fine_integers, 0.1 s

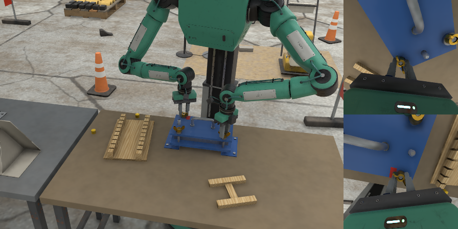R 269 -60 966, 0 0 -100, 61 -79 0, 22. L 348 177 966, 0 0 -100, -92 39 0, 22. Base. Camera 1626 507 1879, -77 -36 -53, -43 90 1
26924,-6026,96594,29703,10122,14,2247,34847,17733,96615,17337,-26157,53,2232,0,0,0

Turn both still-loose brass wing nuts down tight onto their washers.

26936,-5967,96640,29704,10121,-4,3747,34865,17757,96630,17360,-26144,39,3833,-14,-10,3
